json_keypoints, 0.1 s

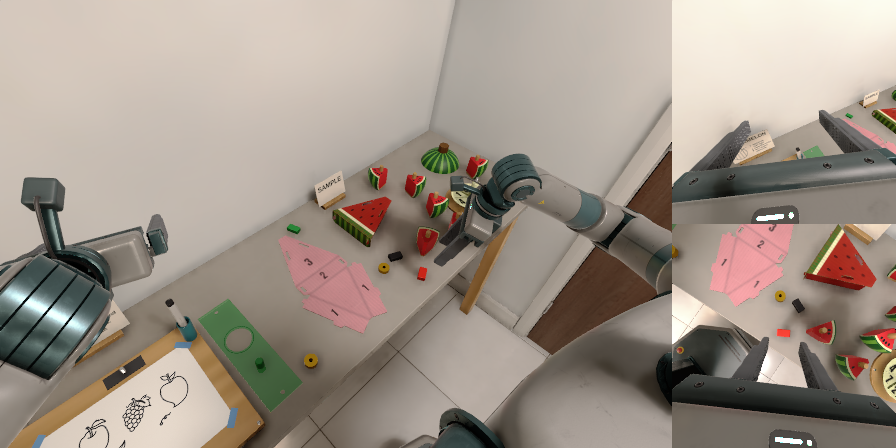R 491 -181 115, 23 22 -95, 69 -73 0, 56. L 522 438 415, 85 2 -52, 1 -100 -3, 128. Base. Camera 79 299 798, 63 -30 -72, -42 -91 1
{"right": {"points": [463.3, -207.2, 228.8, 465.1, -153.5, 115.0, 517.3, -208.8, 115.1]}, "left": {"points": [419.2, 435.5, 477.3, 521.9, 363.9, 412.5, 521.1, 511.8, 416.8]}, "base": [0.0, 0.0, 0.000]}

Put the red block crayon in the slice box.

{"right": {"points": [464.0, -206.9, 227.9, 465.7, -153.4, 114.0, 517.8, -208.7, 114.1]}, "left": {"points": [419.2, 435.3, 477.1, 522.0, 363.8, 412.4, 521.3, 511.7, 416.9]}}
